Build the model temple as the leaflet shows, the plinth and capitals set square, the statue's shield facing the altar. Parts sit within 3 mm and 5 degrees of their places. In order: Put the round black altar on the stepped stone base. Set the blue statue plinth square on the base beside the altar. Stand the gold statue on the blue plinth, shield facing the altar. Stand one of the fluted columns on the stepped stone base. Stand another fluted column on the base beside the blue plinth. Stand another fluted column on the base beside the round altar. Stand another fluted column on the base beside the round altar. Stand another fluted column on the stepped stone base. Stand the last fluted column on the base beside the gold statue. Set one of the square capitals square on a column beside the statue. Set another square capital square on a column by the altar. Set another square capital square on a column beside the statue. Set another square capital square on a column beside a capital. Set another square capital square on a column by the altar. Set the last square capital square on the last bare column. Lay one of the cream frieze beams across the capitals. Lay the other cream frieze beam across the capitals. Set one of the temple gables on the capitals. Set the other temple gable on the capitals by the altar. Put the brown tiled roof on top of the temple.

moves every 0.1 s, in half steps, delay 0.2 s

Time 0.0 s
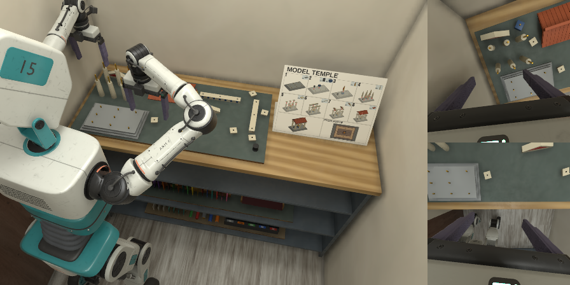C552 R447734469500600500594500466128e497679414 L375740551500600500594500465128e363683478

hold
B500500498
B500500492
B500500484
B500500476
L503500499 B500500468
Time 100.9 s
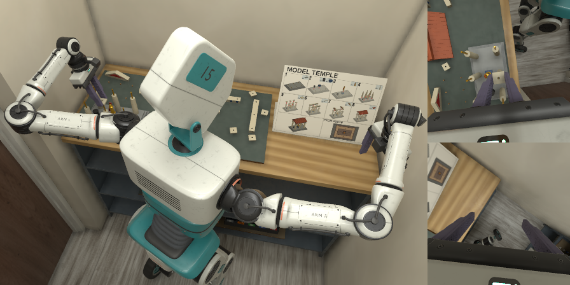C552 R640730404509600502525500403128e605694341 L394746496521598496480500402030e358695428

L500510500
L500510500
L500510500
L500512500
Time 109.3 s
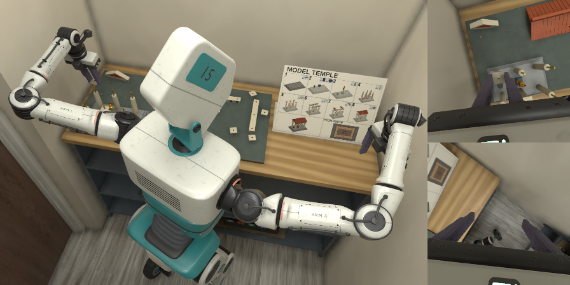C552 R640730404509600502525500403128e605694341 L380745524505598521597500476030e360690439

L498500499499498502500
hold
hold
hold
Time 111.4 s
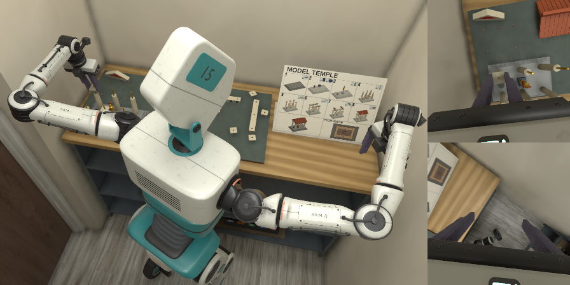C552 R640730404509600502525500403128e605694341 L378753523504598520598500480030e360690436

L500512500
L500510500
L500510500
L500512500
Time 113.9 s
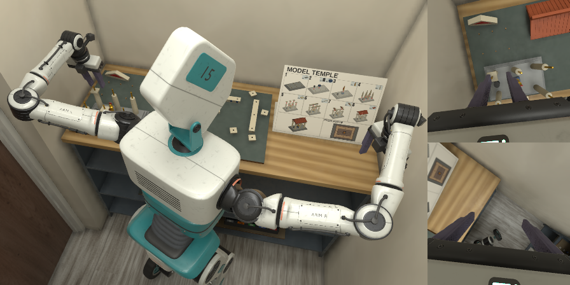C552 R640730404509600502525500403128e605694341 L386746522505598520597500474041e360689437

L611498478498528499500
L614500477499528497508
L614500477499528497500
L614500477498528499500
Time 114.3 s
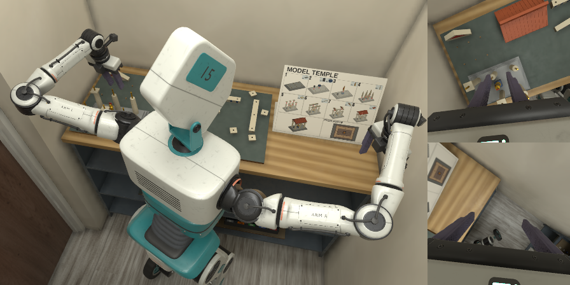C552 R640730404509600502525500403128e605694341 L409744517508598519590501456041e361689442

L614502477498528499500
L611502478501526498500e528548598
L608500479501526498500
L605500479499526497500
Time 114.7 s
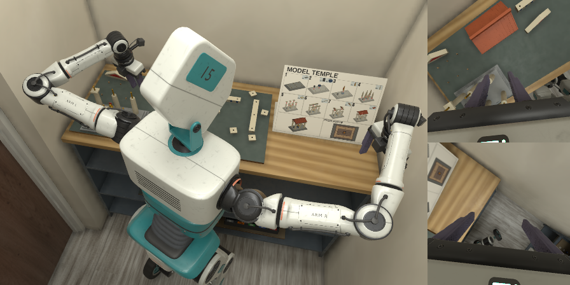C552 R640730404509600502525500403128e605694341 L433744512512598516579501438049e363693458

L597502481498524499500e587604625
L590502483498522499500e599584604
L596500482500524500500e598546584
L605500476500526500500e599514571
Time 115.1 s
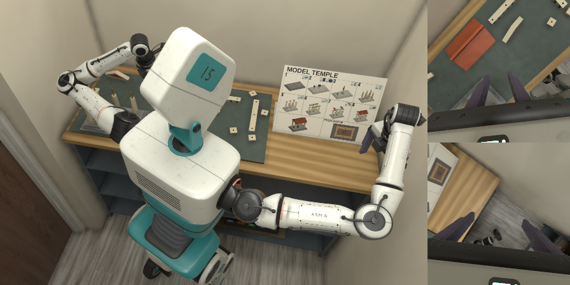C552 R640730404509600502525500403128e605694341 L455744508515598514566500425049e377712484

L612508476500528500500e595494559
L614520477498528499500e584478544
L612538476499528497500e579488533
L612556476499528497500e585514528
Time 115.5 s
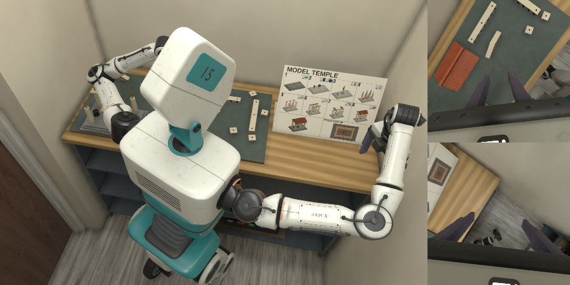C552 R640730404509600502525500403128e605694341 L478746503517598510550501413049e399717500

L612572476499528497500e592534521
L612582476499528497500e590542512
L612586476499526497500e588542506
L609584477499526497500
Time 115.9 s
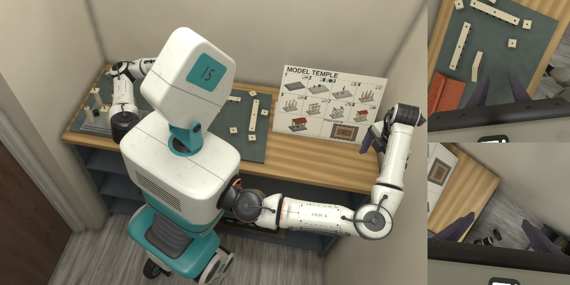C552 R640730404509600502525500403128e605694341 L503758498519598506531500405049e419719507

L598574479499524497500
L580560484499520497500
L555540489501514496500
L531522494501508496500
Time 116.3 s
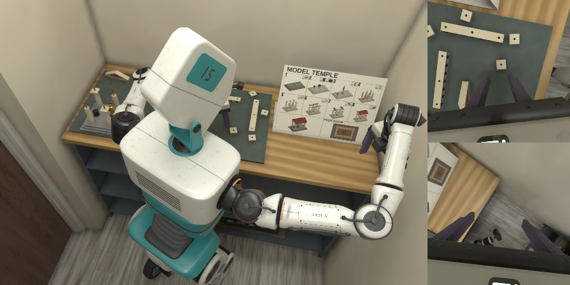C552 R640730404509600502525500403128e605694341 L525775493519598502512500401049e439727507

L513510499
hold
L500500500500500500500
hold
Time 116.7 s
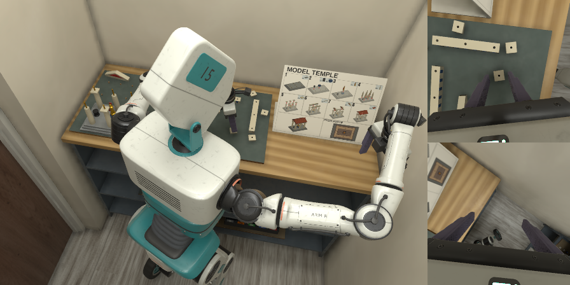C552 R640730404509600502525500403128e605694341 L531779492521598502507500400049e445730506

hold
L499504502
L500510500
L500524500
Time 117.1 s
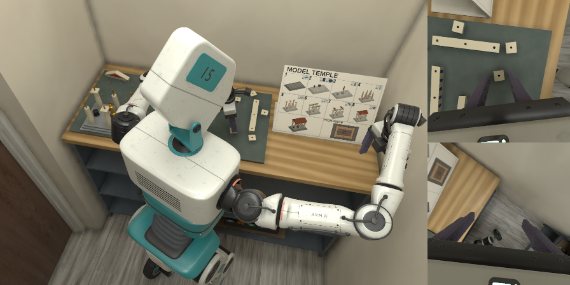C552 R640730404509600502525500403128e605694341 L531779492521598502507500400049e446730506

L500538500
L500538500
L500524500500500500470
L500512500
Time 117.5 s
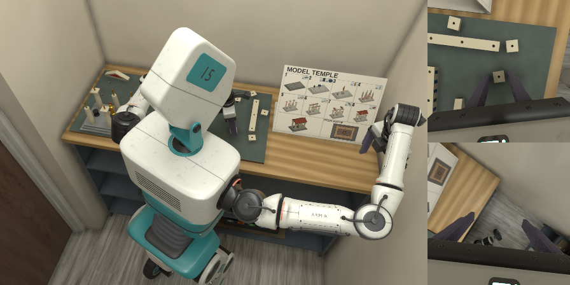C552 R640730404509600502525500403128e605694341 L531785492520598502507500400049e445732505

hold
hold
L500500500
hold
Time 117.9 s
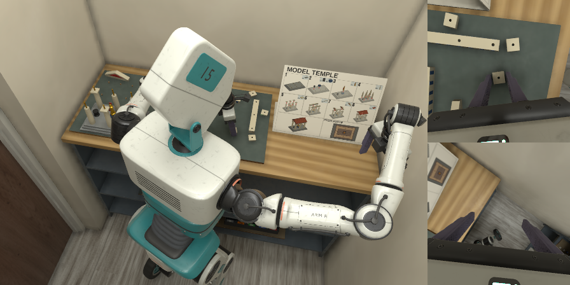C552 R640730404509600502525500403128e605694341 L531787492521598502507500400031e445734505

hold
L500498500
L500492500
L496476499
L489456502500498500500
L468434508500490500500
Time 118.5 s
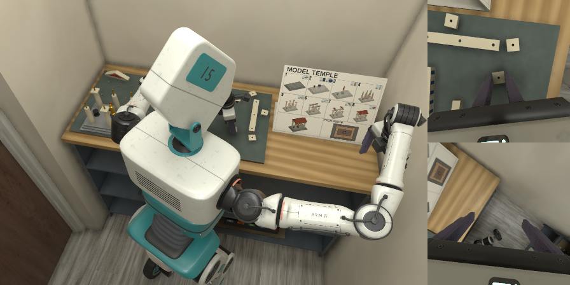C552 R640730404509600502525500403128e605694341 L531786492521598502507500400031e445733505

L443416513500482500500
L418408518500478500500
L399406521499472502500e420454509
L388408524499468502500e407444503
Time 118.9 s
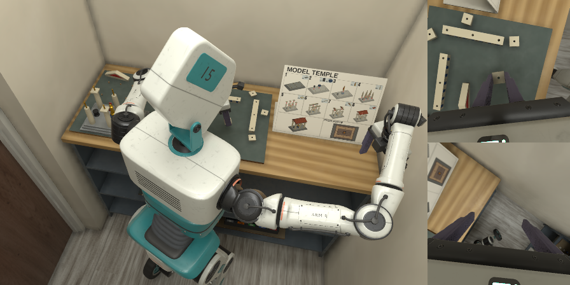C552 R640730404509600502525500403128e605694341 L522771494521598504516501401031e439728507

L385410524499468502500e398432494
L385420524498468503500e399446485
L383438523498466503500e401466475
L383462523499466502500
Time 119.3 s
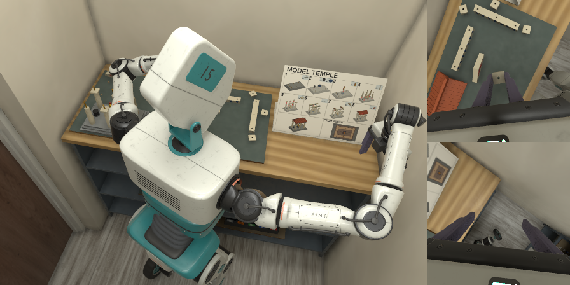C552 R640730404509600502525500403128e605694341 L498751499520597509539501408031e419716507

L385482524499468502500
L385494524499468502500
L383500523499466502500
L383500523499466502500
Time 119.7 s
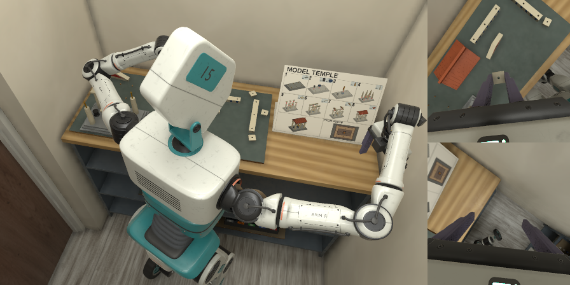C552 R640730404509600502525500403128e605694341 L473743504517598513560500420031e397711499

L385500524499468502500
L385500524499468502500
L385500524501468503500
L386500523502468501500
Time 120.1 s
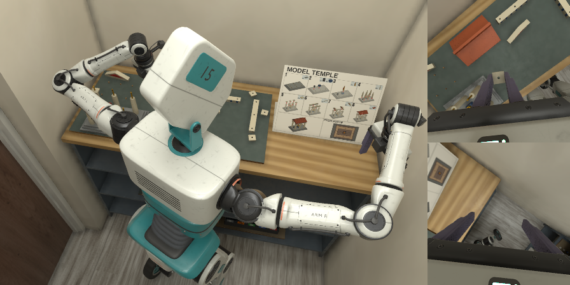C552 R640730404509600502525500403128e605694341 L448743509514598516578499437031e375709482

L385500521500466500500
L385500521499466502500e468490421
L386500523501468503500e478498435
L399500521502472501500
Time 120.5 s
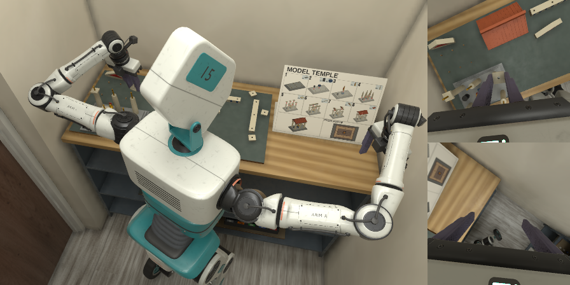C552 R640730404509600502525500403128e605694341 L423743514509598519591499459031e362705460

L416504518502476501500
L442508512501484503500
L468512508499490502500
L486510503
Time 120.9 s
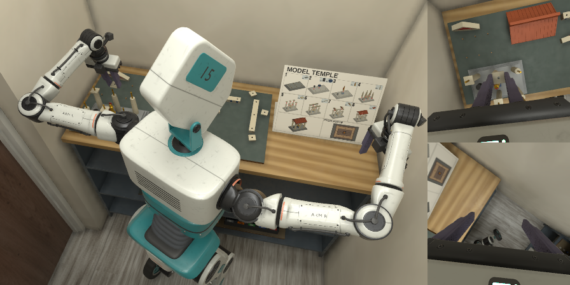C552 R640730404509600502525500403128e605694341 L402744519505598520597500477031e359704448

hold
L500500500502500501500
hold
hold
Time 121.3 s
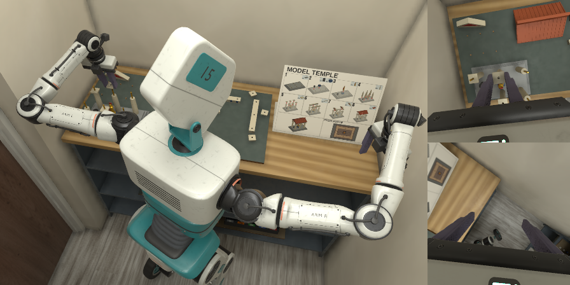C552 R640730404509600502525500403128e605694341 L399746519504598520598500480031e358704445

L500502500
L500506500
L500508500
L499508502
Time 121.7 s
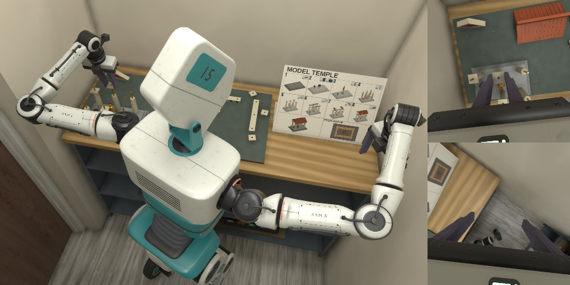C552 R640730404509600502525500403128e605694341 L399746519504598521598500480031e358704445

L499508502
L500510500
L500510500
L500510500
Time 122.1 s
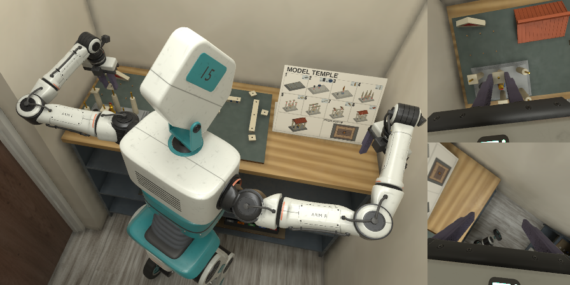C552 R640730404509600502525500403128e605694341 L399748519504598521598500480031e358704445

L500512500
L500512500
L501510498
L501510498
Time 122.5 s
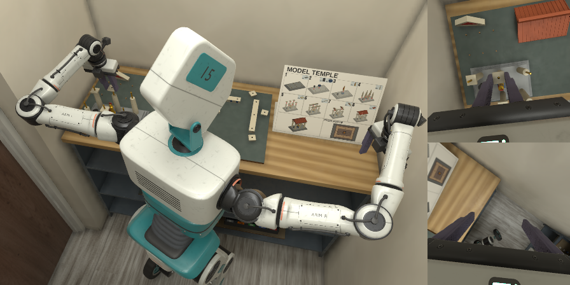C552 R640730404509600502525500403128e605694341 L399750519504598521598500480031e358704444

L500512500
L499512502
L500510500
L500510500
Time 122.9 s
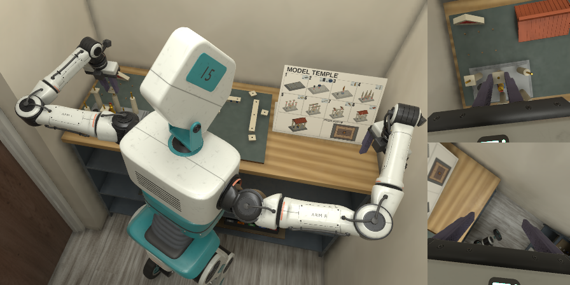C552 R640730404509600502525500403128e605694341 L399753519504598521598500480031e358703443

L500510500
L500512500
L500512500
L500510500
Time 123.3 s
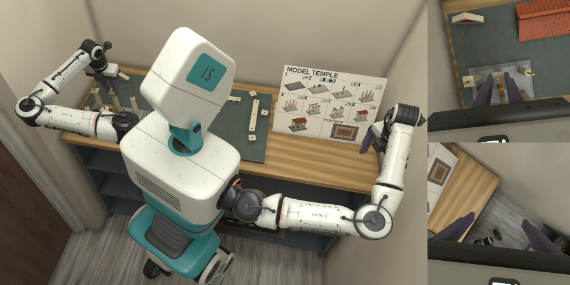C552 R640730404509600502525500403128e605694341 L399755519504598521598500480031e358703443

L500510500
L500510500
L500508500
hold
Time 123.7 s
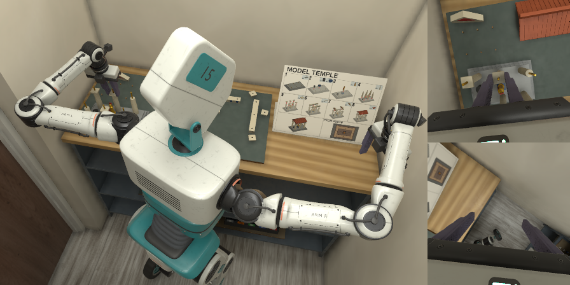C552 R640730404509600502525500403128e605694341 L399758519504598521598500480031e358703442

hold
L499502502
hold
hold
hold
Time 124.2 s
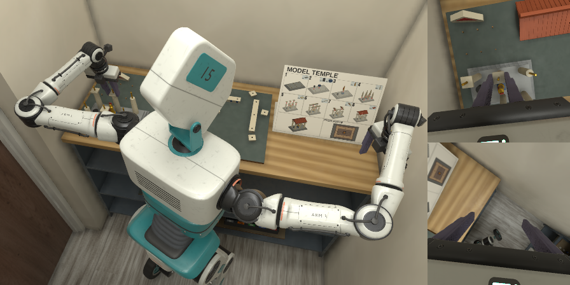C552 R640730404509600502525500403128e605694341 L399758519504598521598500480031e358703442

L500500500
hold
hold
hold
L500500500500500500510
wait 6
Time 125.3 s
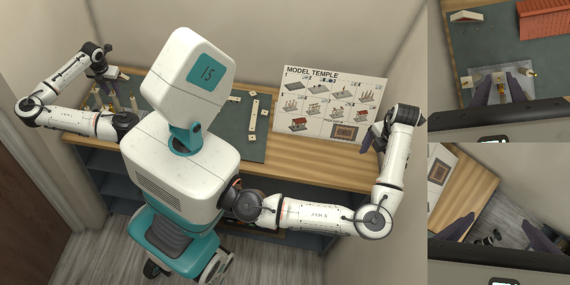C552 R640730404509600502525500403128e605694341 L399758519504598521598500480041e358703442

L500498500
L500494500
L506476502500502500500
L513456502501504498500
L534446506503506499500
L560448514503510499500
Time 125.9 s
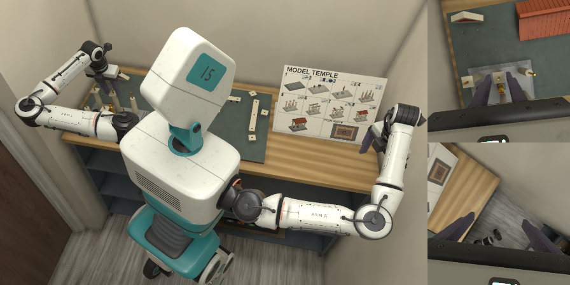C552 R640730404509600502525500403128e605694341 L399755519504598521598500480041e358703443

L585464521506514499500
L603484523507518497500
L611494524507520497500
L615498526507520497500
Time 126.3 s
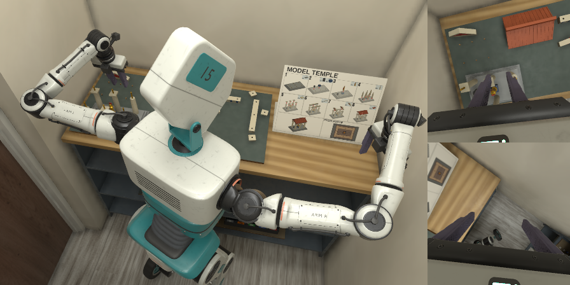C552 R640730404509600502525500403128e605694341 L412745522506597523596500472041e360703453

L616500525508520496500
L616500525508520496500
L614498523508520496500
L616500525509520494500
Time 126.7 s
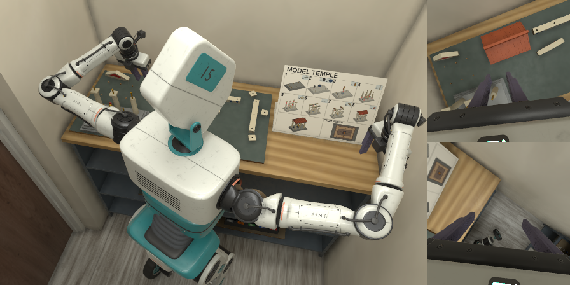C552 R640730404509600502525500403128e605694341 L437744527512596527591500458041e369707473

L616500525509520494500e571518569
L614498523506522494500e573512563
L614498523506522494500
L616498525509520494500
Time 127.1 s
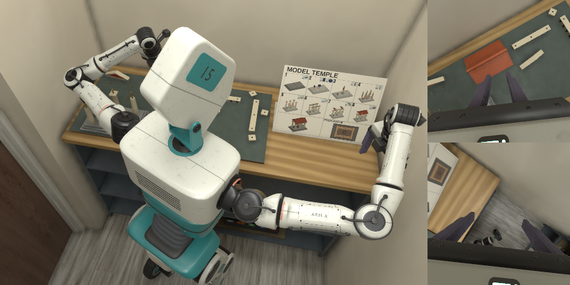C552 R640730404509600502525500403128e605694341 L462744533519594530584500445041e384712491

L617500523509520494500
L615500522507520493500
L614508523507520493500
L616518525507520493500
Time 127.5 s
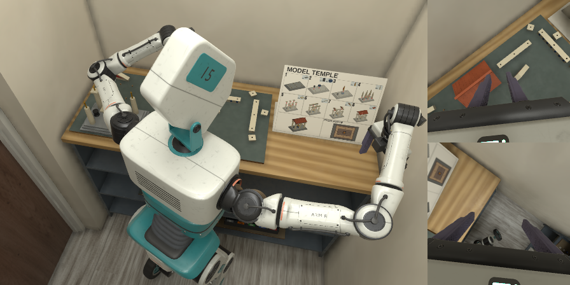C552 R640730404509600502525500403128e605694341 L487744538527591530574500433041e403715502

L617538523506520492500
L615556522506520492500
L614572523506520492500
L614582523506520492500e570532499
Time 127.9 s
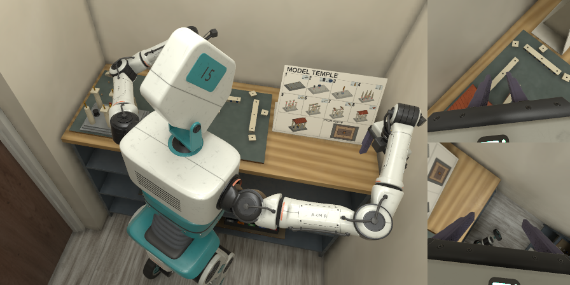C552 R640730404509600502525500403128e605694341 L513748542536589529563500422041e422718508

L614584523506520492500
L611582524507520490500
L599572521506516492500
L580558517504512493500
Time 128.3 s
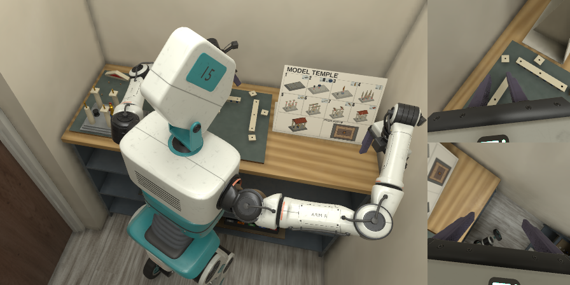C552 R640730404509600502525500403128e605694341 L538764547544586525550499413041e439724508

L554536512504510493500
L526520508
L508508506
hold
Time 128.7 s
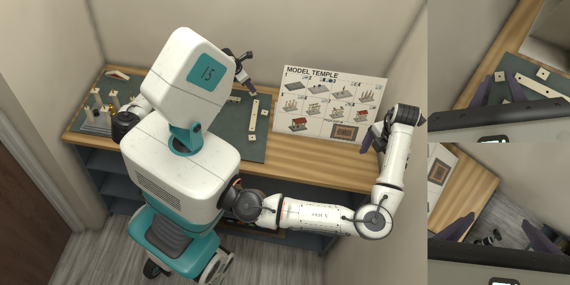C552 R640730404509600502525500403128e605694341 L556777550551584522540500408041e454729504

hold
hold
L500506500500502500500
L500514500
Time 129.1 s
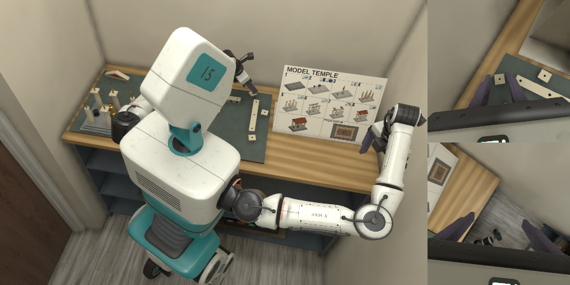C552 R640730404509600502525500403128e605694341 L557778551551583522540500408041e455730504

L502530501
L500540500
L500534500
L500518500500500500478
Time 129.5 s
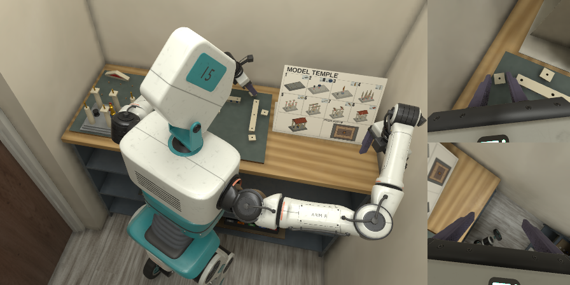C552 R640730404509600502525500403128e605694341 L558783551552583522539500408041e456731503

L500508500
hold
hold
hold
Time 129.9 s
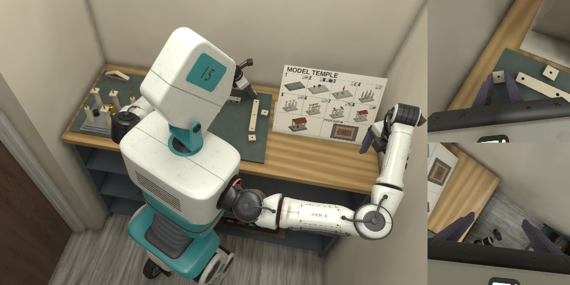C552 R640730404509600502525500403128e605694341 L558786551552583522539500408030e456734502

L500496500
L497488501
L494470498
L483450496500502500500
L463428490500506500500e453468519
L438414485500508500500e430466523
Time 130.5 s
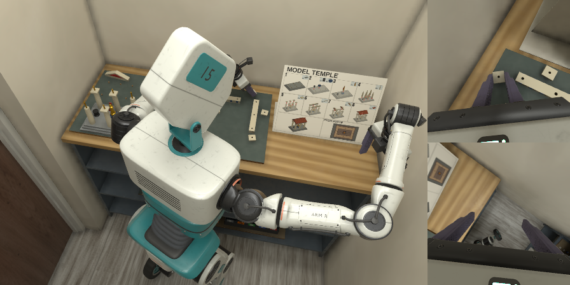C552 R640730404509600502525500403128e605694341 L557783551551583522539500408030e455733503

L415408477500512500500
L398406473497514501500
L392408471497514501500
L390416470499514502500
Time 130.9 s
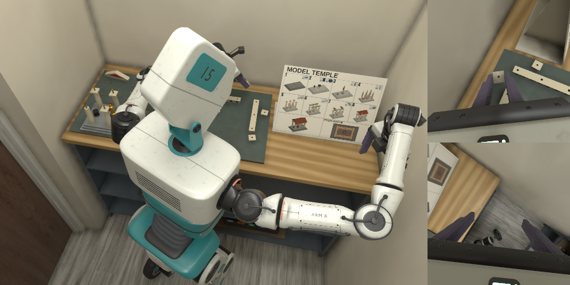C552 R640730404509600502525500403128e605694341 L544766548553582520534501406030e440726507

L390434470499516502500
L390452470497516501500
L389474469497516501500
L389490469499516502500
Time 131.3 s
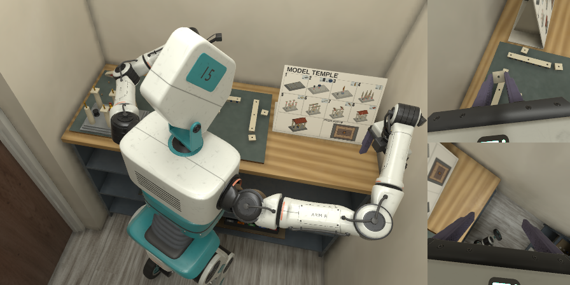C552 R640730404509600502525500403128e605694341 L521748541555583515524501403030e419721507

L390498470499514502500e402486456
L389500472497514501500e403480447
L387500470497516501500e407474441
L389502469497516501500
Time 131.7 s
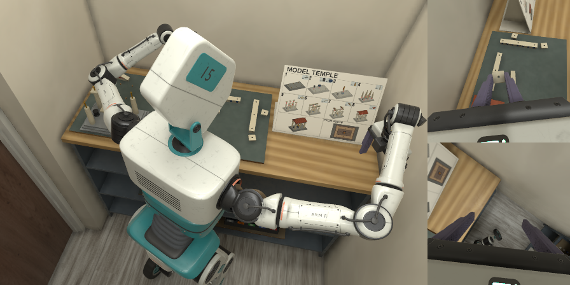C552 R640730404509600502525500403128e605694341 L497744535555583509514501401030e397719499

L390502470499514502500
L389500472500514500500
L389500472500516500500e436456419
L389500472499516502500e450460421
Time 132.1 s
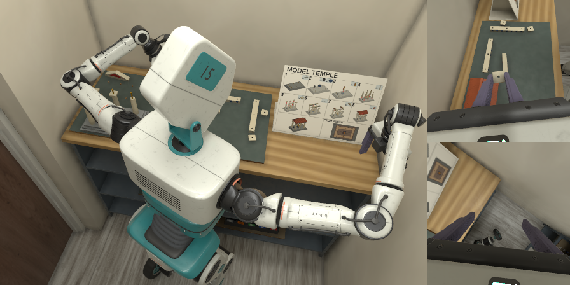C552 R640730404509600502525500403128e605694340 L472744529556583502503500400030e377712484

L389500472497514501500e461464426
L389500472497514501500e467470427
L390500470499514502500e474480435
L395500473501514503500
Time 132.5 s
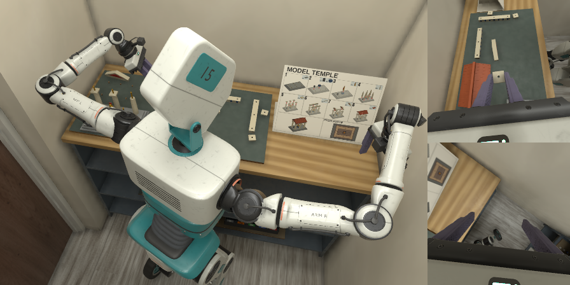C552 R640730404509600502525500403128e605694341 L448744522556583496492500400030e365702466

L410500476499512502500
L428502481499510502500
L456502490
L479502496
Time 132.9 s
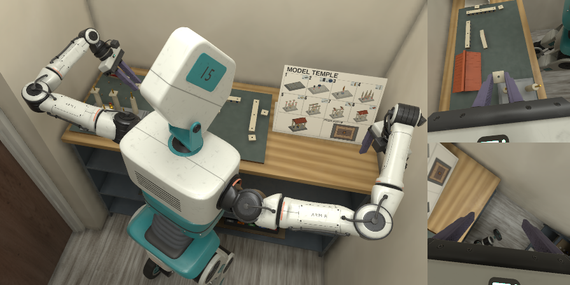C552 R640730404509600502525500403128e605694341 L426744516556583491483500401030e361698454

hold
hold
hold
L500502500
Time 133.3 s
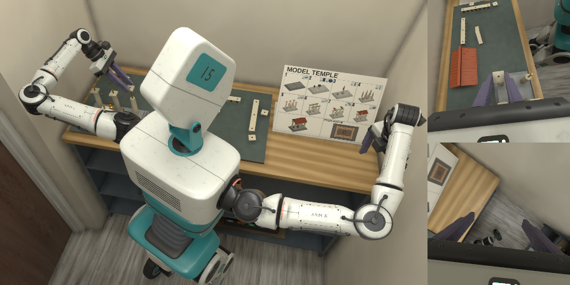C552 R640730404509600502525500403128e605694341 L420745515555583489480500402030e360698451

L500504500
L500506500
L500508500
L500508500
L500510500
